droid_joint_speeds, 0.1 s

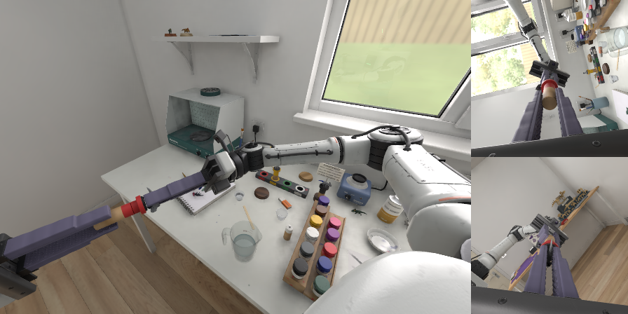R joints 80 61 -95 106 3 46 -52, 432 -52 317, 0 100 0, 57 0 -82, 10. L joints 87 58 -104 107 12 42 151, 431 26 317, 1 -100 0, 8 0 -100, 22. Torso joints 332. Base. Head -35 34. Camera 144 -51 580, 68 -47 -56, -57 -82 0

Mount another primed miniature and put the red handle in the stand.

[0.00, 0.01, 0.00, 0.02, 0.00, -0.01, 0.00, 1.00, 0.00, 0.01, 0.00, 0.02, 0.00, -0.01, 0.00, 1.00, 0.000, 0.200, 0.000, 0.00, 0.00, 0.00]
